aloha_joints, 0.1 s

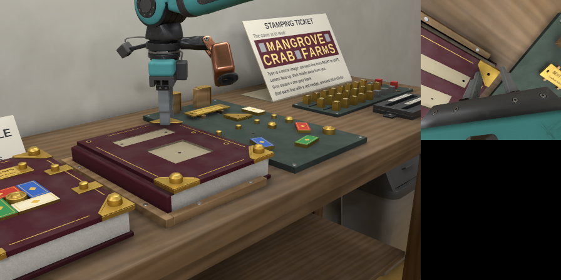R joints -9 17 87 0 76 145, 818 120 46, 1 0 -100, 69 -72 1, 41. Base. Camera 78 705 315, 68 -65 -32, -69 -72 -1
[-0.159, 0.300, 1.514, -0.004, 1.318, 2.538, 0.37, 0.000, 0.000, 0.000]

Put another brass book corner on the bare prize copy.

[-0.157, 0.302, 1.512, 0.003, 1.324, 2.535, 0.51, 0.000, 0.000, 0.000]
